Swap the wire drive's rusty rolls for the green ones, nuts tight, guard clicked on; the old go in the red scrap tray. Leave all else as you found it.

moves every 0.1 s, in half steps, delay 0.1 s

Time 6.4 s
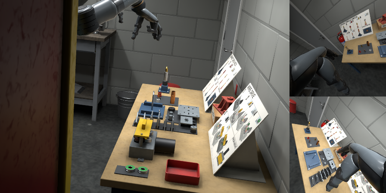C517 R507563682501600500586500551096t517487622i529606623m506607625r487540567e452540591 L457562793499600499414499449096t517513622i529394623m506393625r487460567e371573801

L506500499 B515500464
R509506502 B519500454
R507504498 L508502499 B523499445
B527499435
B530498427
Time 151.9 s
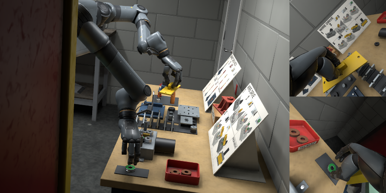C517 R505653561500600497520497402041t517517624i526575625m506575625r487540566e449536565 L543618693500600500406500535007t517466623i524442625m506443624r486457556e493550786

hold
hold
R500520497t500498500i500503500m500503500
R498536496e517520508
R497540498
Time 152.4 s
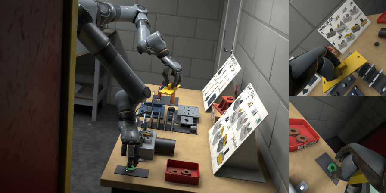C517 R505654561501600497520497402042t517517624i526576625m506576625r487540566e450537565 L543618693500600500406500535007t517466623i524442625m506443624r486457556e493550786

R500532497
R498524499
R500514500
R500508500
hold
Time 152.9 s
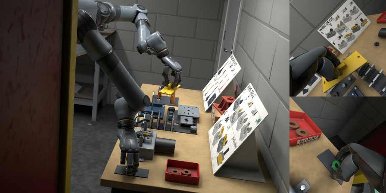C517 R505662560501600497520497402046t517516624i526578625m506578624r487540566e453542567 L543618693500600500406500535007t517466623i524442625m506443624r486457556e493549786

Rt500499500
hold
Rt500503500i500497500m500498500
Rt500505500i500495500m500495500
Rt500505500
Rt500505500i500495500m500495500
Rt500505500i499495500m500495500
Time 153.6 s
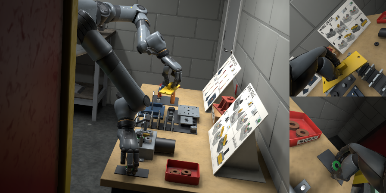C517 R505662560501600497520497402042t517517624i526577625m506575624r487540566e453542567 L543618693500600500406500535007t517466623i524442625m506443624r486457556e493549786

Rt500501500i499494500m500495500
Rm500495501
Rt500500499i499493499m500495500
R497504500m500495500
R497504500t500501500i499494500m500494500
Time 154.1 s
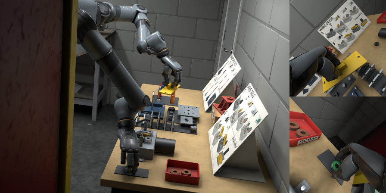C517 R505662560501600497520497402035t516518624i526571625m506568625r487540566e453542567 L543618693500600500406500535007t517466623i524442625m506443624r486457556e493549786

Rm500500501
Ri500496500m500501500
Rt500503500i500499500m500499500
Rt501510499i500495499m500495498r500500499
Rt501517497i499492498m500491497r500500497
Rt502522495i499489497m500489496
R498502499r500500497
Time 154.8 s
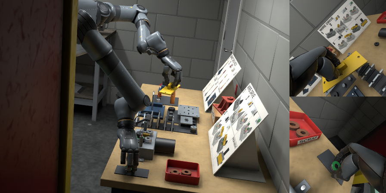C517 R505662561501600497520497402030t517518624i525565625m506564625r487540565e453542567 L543618693500600500406500535007t517466623i524442625m506443624r486457556e493549786

R498488499t502522495i499489497m500490496r500500497
R498466499r500500497
R500428500500506500500m500489496r500500497
R499400504500514500500
R501388518500524500500r500501497
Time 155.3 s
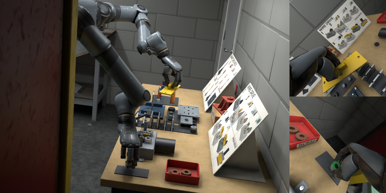C517 R505657560500600497520497402028t517519624i525565625m506564624r487540561e450537566 L543618693500600500406500535007t517466623i524442625m506443624r486457556e493549786

R504398538502530501500
R510436573502538501500e529474525
R514476604500544503500r500501499
R518496622499548502500
R517500623499548502500
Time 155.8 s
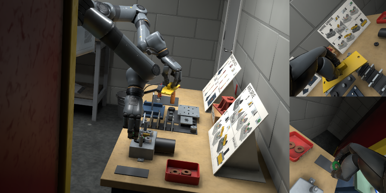C517 R506634575500600498489498401028t517519624i525565625m506563625r487541557e452528569 L543618693500600500406500535007t517466623i524442625m506443624r486457556e493550786

R514498624502548501500
R511500621502548501500
R512500620500548500500
R514506611500546500500
R512520577502540501500
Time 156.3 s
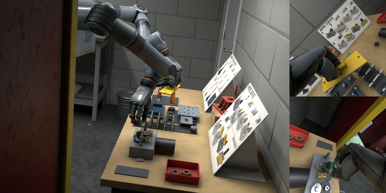C517 R510634607499600497446497416028t517519624i525565625m506563625r487542557e470538585 L543618693500600500406500535007t517466623i524442625m506443624r486457556e493550786

R505534536502530501500
R498532509501518498500
R497520500501510498500
R498510499
R500502500501502498500
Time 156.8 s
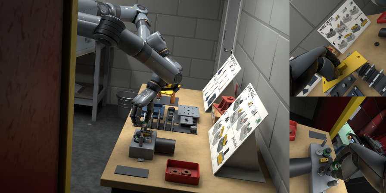C517 R512641618498600498427497432028t517519624i525565625m506563625r487542557e475547592 L543618693500600500406500535007t517466623i524442625m506443624r486457556e493550786

R500500500
hold
hold
hold
R500506500
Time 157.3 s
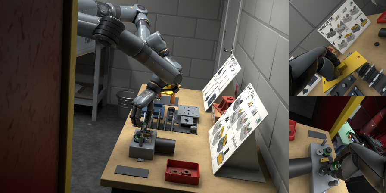C517 R512641618498600498426498432028t517519624i525565625m506563625r487542557e475547591 L543618693500600500406500535007t517466623i524442625m506443624r486457556e493550786

R500514500
R501522498
R501526498
R501522498
R500516500 Lt505461479
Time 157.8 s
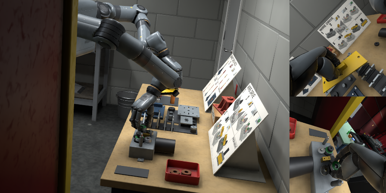C517 R512645618498600498426498432028t517519624i525565625m506563625r487542557e476550592 L543618693500600500406500535007t517466623i524442625m506443624r486457556e493550786

R500512500t501522495m500490496r500501499
R500510500
hold
hold
hold
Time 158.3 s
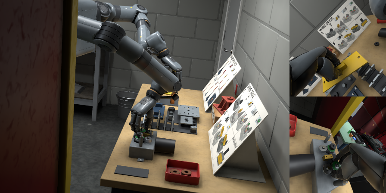C517 R512649618498600498426498432028t516520624i525565625m506564625r486543556e476552593 L543618693500600500406500535007t517466623i524443625m506443625r486457556e493550786

Rt501511498i500495498m500495498
Rt501500500i500499500m500499500
Rt500499500i500501500m500501500
Rt500499500i500502500m500501500
Rt500499500i500502500m500502500
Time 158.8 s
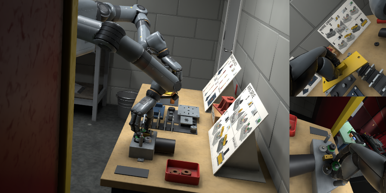C517 R512649618498600498426498432032t516517624i525566625m506565625r486543556e476552593 L543618693500600500406500535007t517466623i524443625m506443625r486457556e493550786

Rt500498500i500503500m500503500
Rt500495500i501509500m500511499r500499504
Rt500497500i501508500r500497506
Rt501500500m500506500r500498507
Rt501504500i500501500m500501500r500499506
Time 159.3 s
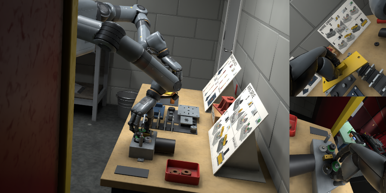C517 R512649618498600498426498432045t516514624i526575625m506575624r487541561e476552593 L543618693500600500406500535007t517466623i524443625m506443625r486457556e493550786

R500492500r500500504
R500478500501500498500t500503500r500500503
R502454501502482497500
R506428502502454497500
R524430508503430500500
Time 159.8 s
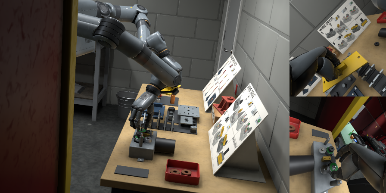C517 R512644618500600499430499429041t517518624i526575625m506576625r487540566e475548592 L543618693500600500406500535007t517466623i524443625m506443625r486457556e493550786

R548460516500414500500e509448522
R567488521500406500500e513464530
R575498524500406500500e511476526
R577502524500404500500e505478516
R576502523500404497500
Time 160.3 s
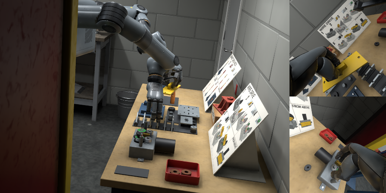C517 R528634623499600500509500400041t517518624i526575625m506575624r487540567e477535595 L543618693500600500406500535007t517466623i524443625m506443625r486457556e493550786

R570510521501404498500
R563526520501408498500
R546546515501424498500 Lt507461480
R525564507501448498500
R509568502501470498500
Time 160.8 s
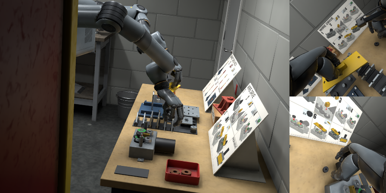C517 R543641628499600499578500437041t517518624i526575625m506576624r487540567e477535595 L543618693500600500406500535007t517466623i524443625m506443625r486457556e493550786

R500556500502482497500
R498542499502488497500
R498526499501492498500
R500514500500494500500
R500506500
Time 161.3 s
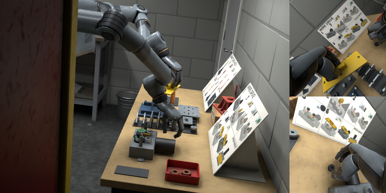C517 R544652628500600500586500449041t517518624i526575625m506575624r487540567e477542595 L543618693500600500406500535007t517466623i524443625m506443624r486457556e493550786

R500504500
hold
hold
hold
R500516500t500501500i500499500m500499500
R500534500
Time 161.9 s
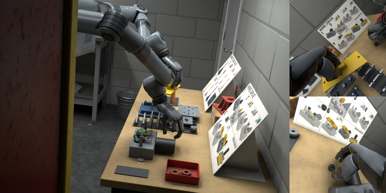C517 R544653628500600500586500450041t517518624i526575625m506575624r487540567e477543596 L543618693500600500406500535007t517466623i524443625m506443624r486457556e493550786

R500540500
R500532500
R500522500
R498514499
R500506500
